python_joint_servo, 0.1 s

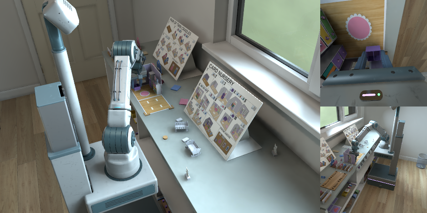R joints -63 44 1 80 8 43 149, 321 596 752, -1 24 -97, -100 0 1, 37. Torso joints 342. Base. Camera -103 -967 1710, 28 77 -57, 93 -37 -5
arm.servo_j([-1.106, 0.775, 0.021, 1.401, 0.143, 0.757, 2.601])
arm.gripper.move(0.037)
torso.move(0.342)
base.move(0.000, 0.000, 0.000)

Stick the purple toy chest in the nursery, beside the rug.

arm.servo_j([-1.108, 0.784, 0.019, 1.407, 0.140, 0.738, 2.595])
arm.gripper.move(0.034)
